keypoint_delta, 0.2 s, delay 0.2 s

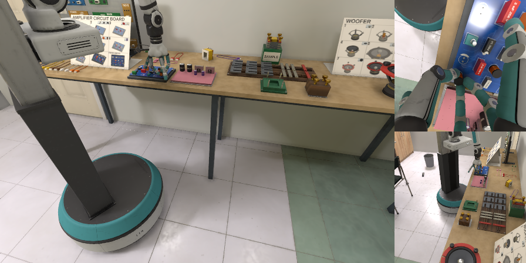R -202 412 1024, 1 100 0, 76 0 65, 14, tips 0 -15 146, 102 -33 138, 7 11 145, -10 14 147, -101 -33 138. Base. Camera 1239, 0 63 78, 100 1 0

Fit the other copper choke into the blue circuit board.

R500504500510499508490500490t500503498i497501502m498497498r501498499l502501502 B500500500
